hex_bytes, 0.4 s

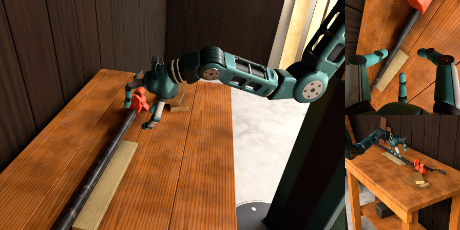R -62 421 651, -46 88 9, 87 47 -15, 77, tips 0 -46 152, 40 23 152, -41 24 152. Camera 532, 3 55 84, 100 -6 0

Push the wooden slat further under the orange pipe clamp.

59381E85EA698138237AF800800800800800800800800800
